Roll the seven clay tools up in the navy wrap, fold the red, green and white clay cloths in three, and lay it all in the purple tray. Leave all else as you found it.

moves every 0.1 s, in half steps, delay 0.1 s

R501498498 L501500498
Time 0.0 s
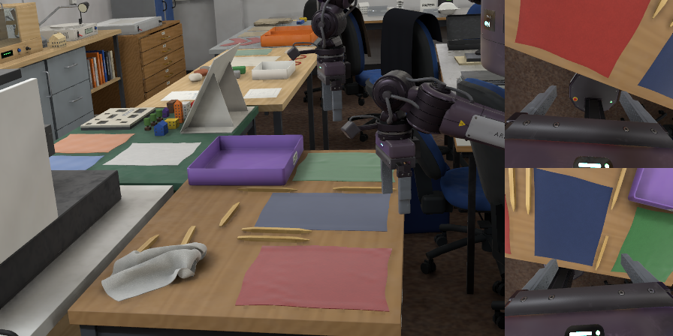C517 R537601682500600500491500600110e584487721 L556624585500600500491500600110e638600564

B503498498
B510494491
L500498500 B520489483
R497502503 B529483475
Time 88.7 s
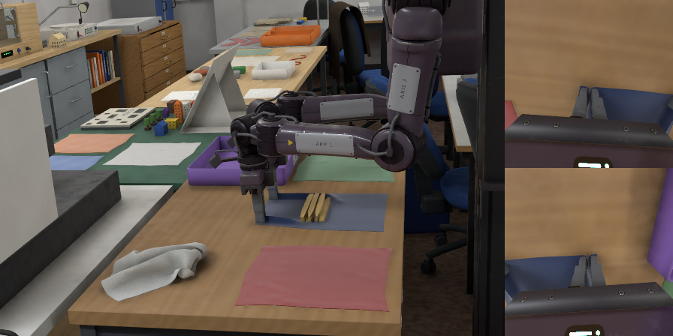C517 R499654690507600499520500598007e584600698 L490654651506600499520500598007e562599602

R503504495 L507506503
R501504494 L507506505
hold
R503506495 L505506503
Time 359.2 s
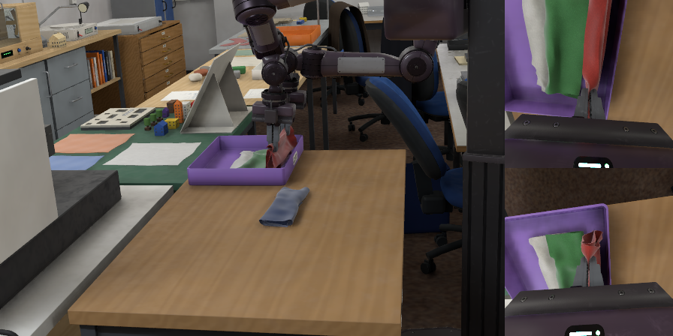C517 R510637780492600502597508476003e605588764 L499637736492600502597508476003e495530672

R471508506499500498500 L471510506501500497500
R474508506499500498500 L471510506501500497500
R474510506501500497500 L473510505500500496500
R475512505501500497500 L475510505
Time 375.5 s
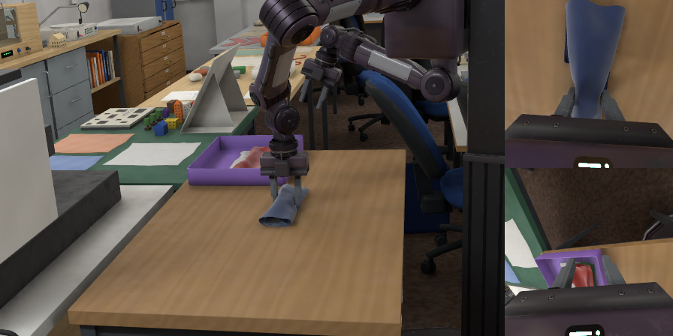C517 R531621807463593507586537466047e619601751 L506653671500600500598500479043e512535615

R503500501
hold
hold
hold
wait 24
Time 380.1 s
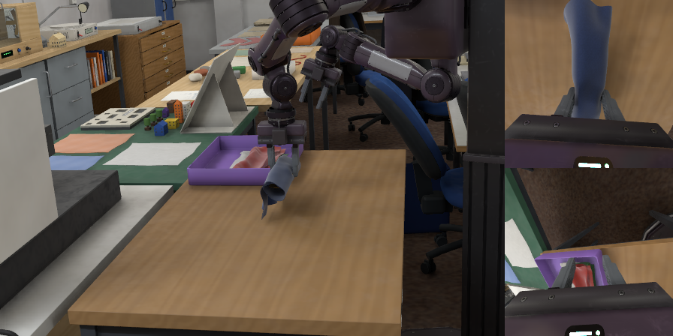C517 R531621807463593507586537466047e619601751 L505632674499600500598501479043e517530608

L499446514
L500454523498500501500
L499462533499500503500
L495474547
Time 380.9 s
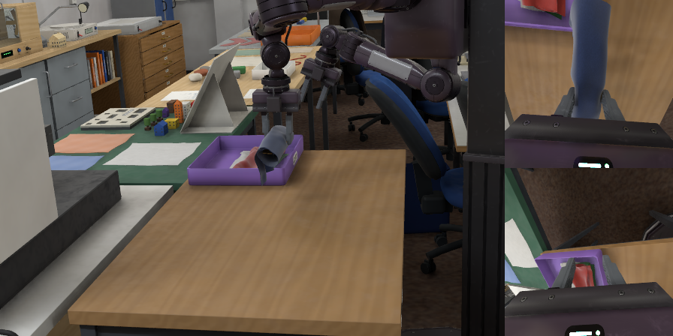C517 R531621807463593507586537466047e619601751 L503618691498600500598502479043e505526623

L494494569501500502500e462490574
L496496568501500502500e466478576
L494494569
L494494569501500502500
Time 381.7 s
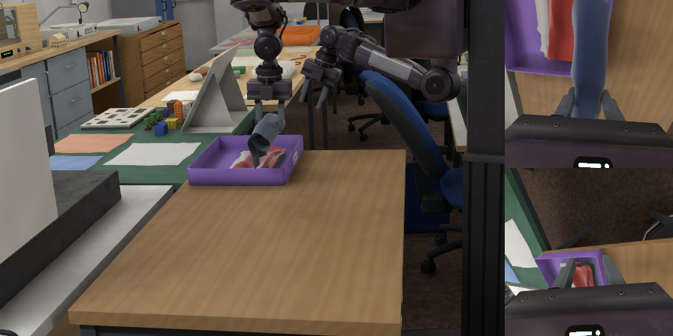C517 R531621807463593507586537466047e619601751 L499617721495600501598505479043e494520655

L495498561501500502500
L493500558
L493500555
L495502554
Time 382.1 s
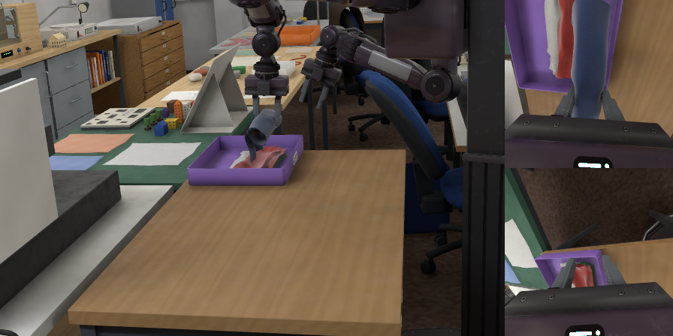C517 R531621807463593507586537466047e619601751 L497617735495600501598505479043e494521668

L493502555501500502500
L493502555
L495502554
L494502552499500503500
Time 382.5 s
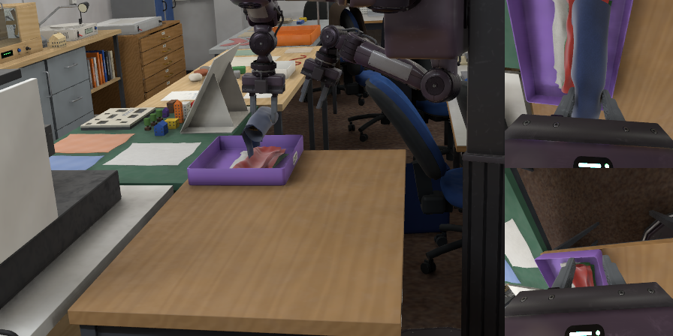C517 R531621807463593507586537466047e619601751 L495618747494600501598506480043e495522680

L493502551
L494502545501500502500e515498549
L495500535e514500538
L498498520
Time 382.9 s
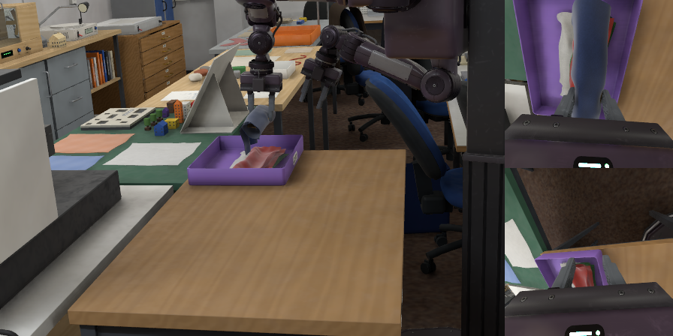C517 R531621807463593507586537466047e619601750 L493619757493600500598507480043e498522688

L501500509
hold
hold
hold
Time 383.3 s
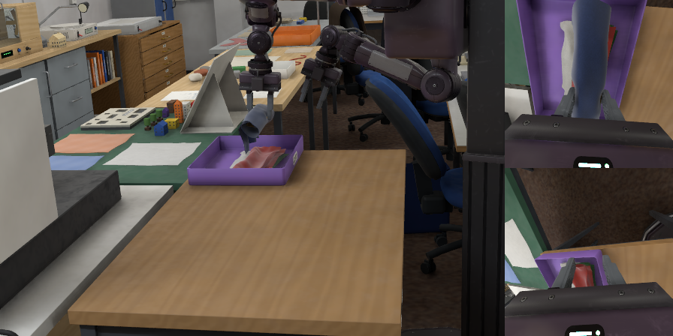C517 R531621807463593507586537466047e619601750 L493619761493600501598507479043e499523691

hold
hold
L501496495
hold
hold
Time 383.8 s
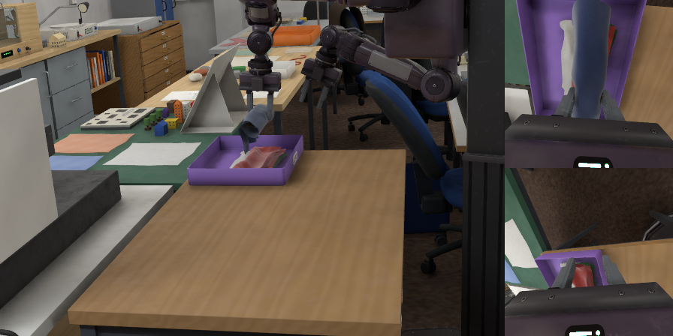C517 R531621807463593507586537466047e619601750 L493619760493600501598507479043e498523691

hold
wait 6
L502500499
L502504499
L499512498
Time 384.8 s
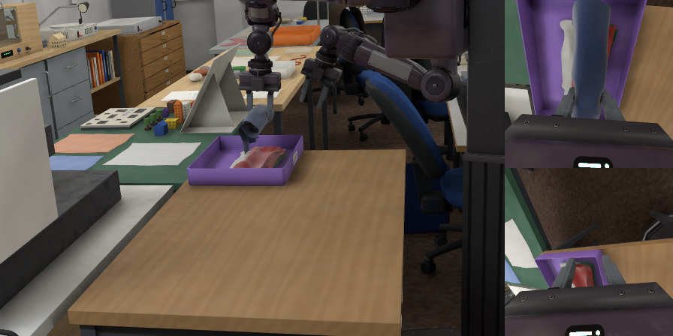C517 R531621807463593507586537466047e619601750 L493619760493600501598507479043e498523691

L496518500
L492524502500502500500
L486526504
L480524502
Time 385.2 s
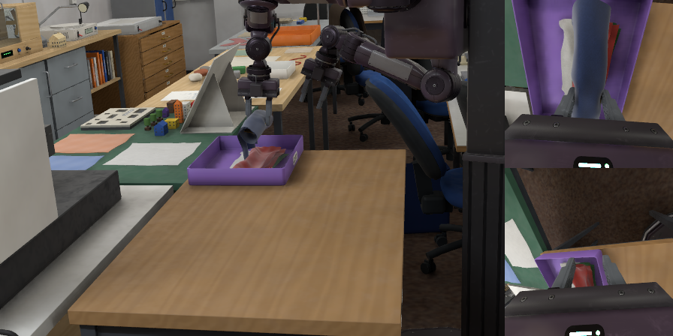C517 R531621807463593507586537466047e619601750 L491624761493600501597507479043e499525692

L478520502
L474518504
L474518504
L474520504
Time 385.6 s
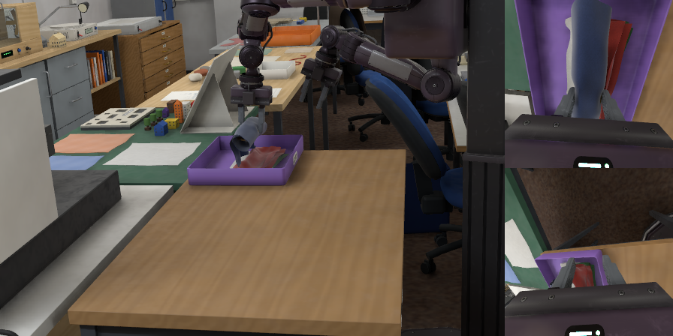C517 R531621807463593507586537466047e619601750 L485630762493600501597507479043e500529695

L473518505
L473518505
L473518502
L476516503
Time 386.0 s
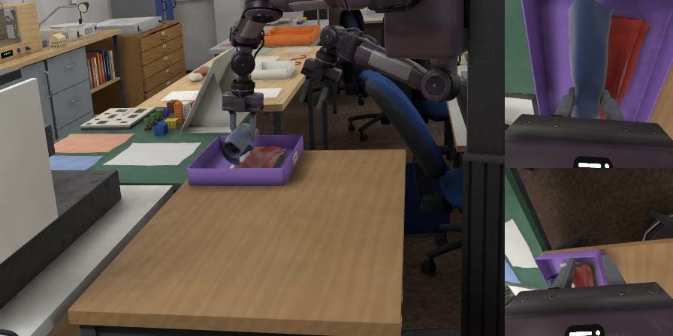C517 R531621807463593507586537466047e619601750 L479634763493600501597507479043e502532697

L474514504
L474516504
L476516503501500502500
L478516502
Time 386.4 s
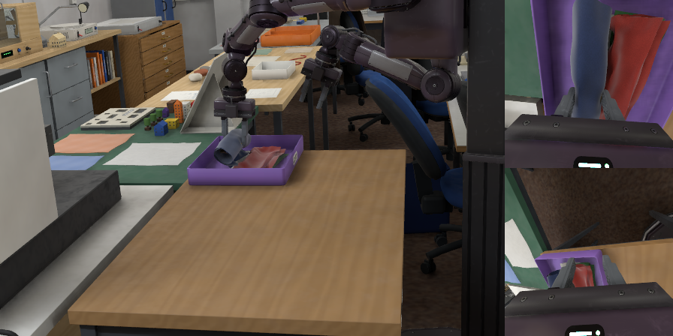C517 R531621807463593507586537466047e619601750 L472638765493600501597507479043e505536702

L478514502501500502500
L479514503
L480516502501500502500
L482516501
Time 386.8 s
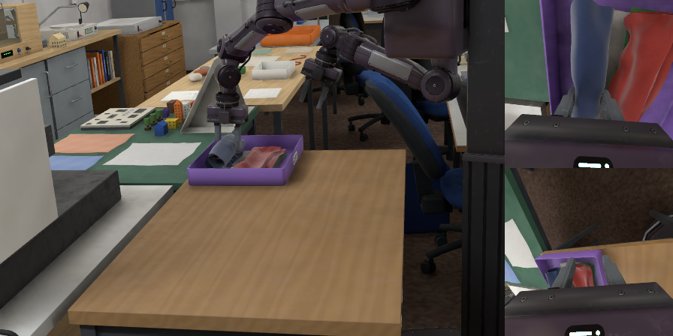C517 R531621807463593507586537466047e619601750 L467642766493600502597508479043e509541707

L486516499499500503500
L489516497
L493516500e538530529
L495516499e538532524
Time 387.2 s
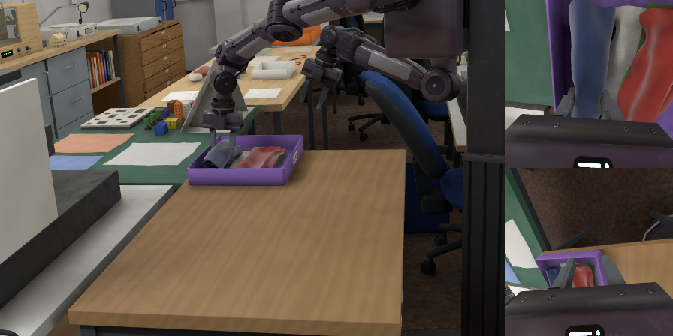C517 R531621807463593507586537466047e619601750 L463647766492600501597508479043e516547713

L496512498e533532516
L500512496e521526508
L502512496e513518502
L503510493e502508496
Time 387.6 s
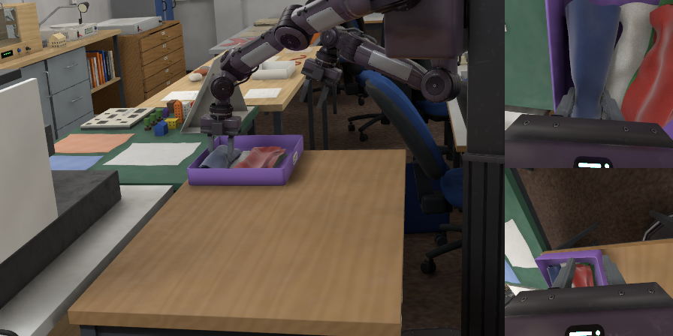C517 R531621807463593507586537466047e619601750 L462650767492600501597508478043e520551716

L505506492503500501500e494502494
L506502494e495500496
L506500494e499502498
Le500502500
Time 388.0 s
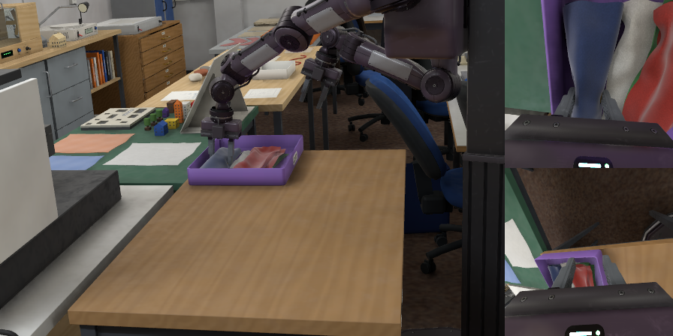C517 R531621807463593507586537466047e619601750 L462652767491600502597509479043e520552715

hold
hold
R501498497
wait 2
L505498492500500500515
hold
L503500493500500500506e496498498
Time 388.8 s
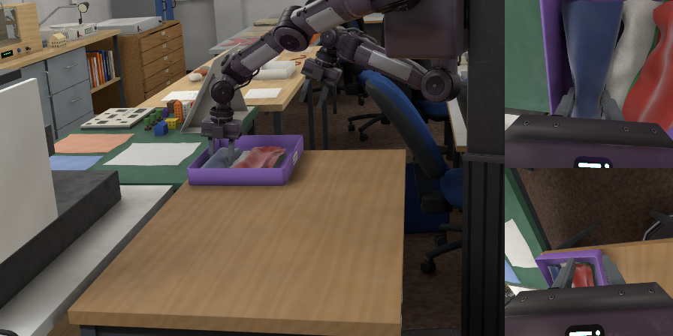C517 R531621807463593507586537466047e619601750 L462652767491600502597509479043e520552715

L504500495
L506496494
L507498496
L507498496500500500508
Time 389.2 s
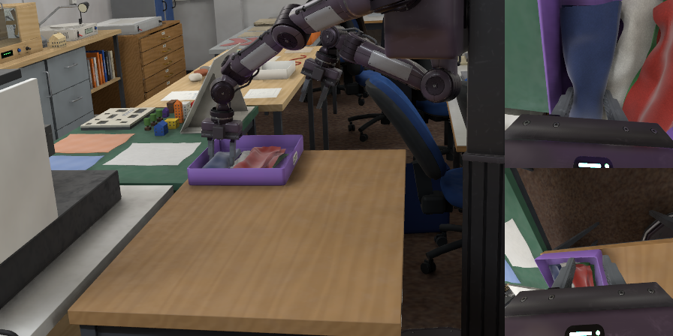C517 R531621807463593507586537466047e619601750 L463652766492600502597509479049e519551714

hold
L509496495500500500512
hold
L508494493501500502511
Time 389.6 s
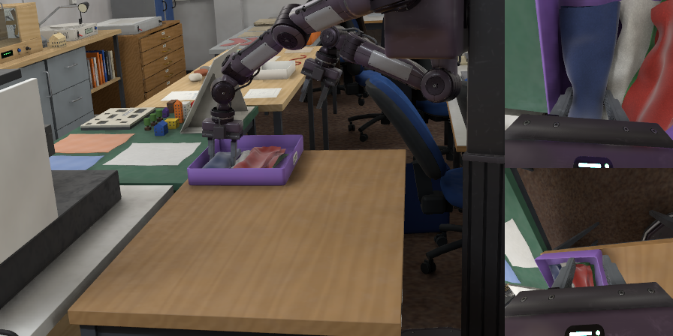C517 R531621807463593507586537466047e619601750 L463652767492600502597508479061e519551714

L507488491
L505480492
L506474494
L504468495e486482492
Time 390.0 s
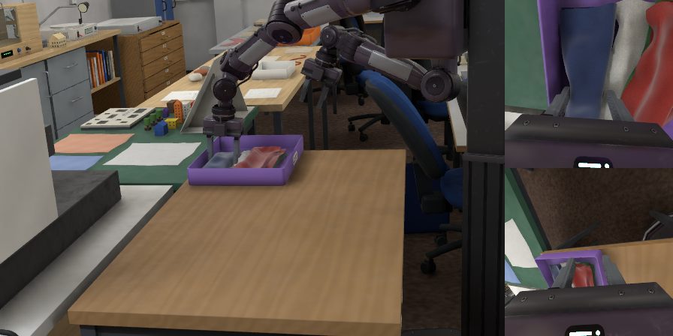C517 R531621807463593507586537466047e619601750 L464649766491600502597509478063e514545712

L506466494499500503500e484482489
L508464493
L507458489501500502500
L508454486502500503500
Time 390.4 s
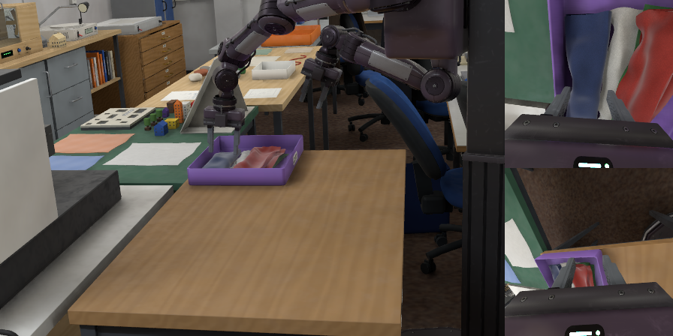C517 R531621807463593507586537466047e619601750 L465641765489599502597511478063e508538706

L511448484500500504500
L516446479500500504504
L518450471500500504500
L522456459500500504505
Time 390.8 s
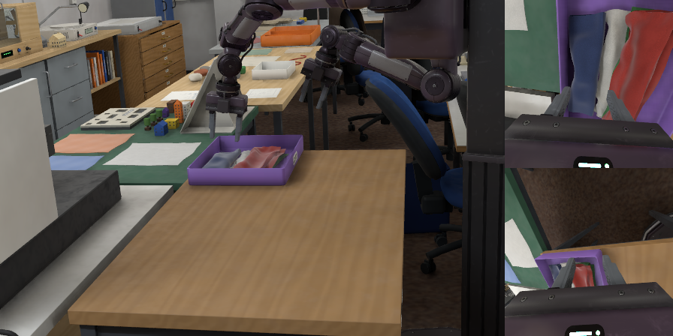C517 R531621807463593507586537466047e619601750 L467630761485599503597515478063e501528696

L526464442500502504500e475458438
L533470427500504504504
L537474417500506504500
L539476414499506505504
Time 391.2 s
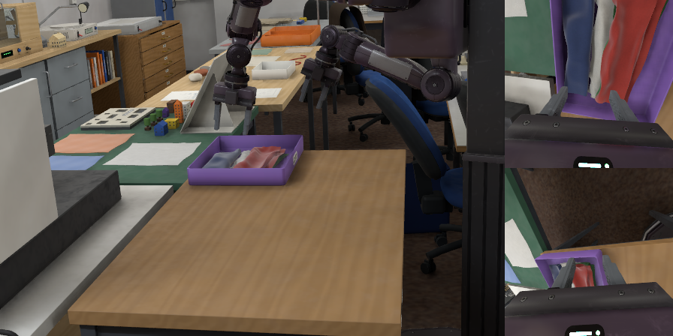C517 R531621807463593507586537466047e619601750 L474623746481598504595519476072e495519679

L539476414499506505500
L539478414499506505503
L539478414499504505500e502478422
L540476415499504505504e508478423
